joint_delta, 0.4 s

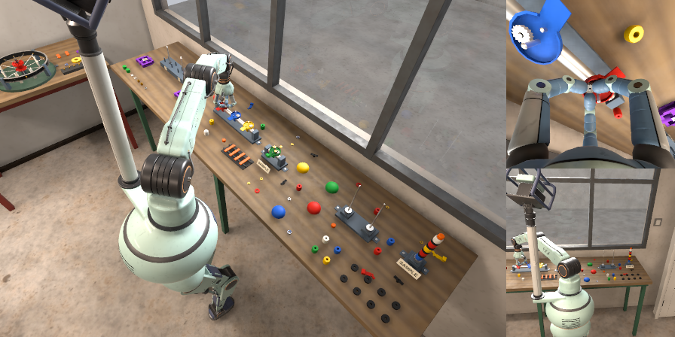R joints -40 66 45 -4 63 -63, 515 450 67, 1 1 -100, -26 97 1, 11, tips 0 -14 132, 11 5 133, -12 6 133. Torso joints 301. Base. Camera -179 -569 1021, 42 49 -76, 76 -65 0

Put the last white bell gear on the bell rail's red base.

R500499501500499500513t500494500i507504500m494504500 B500500500
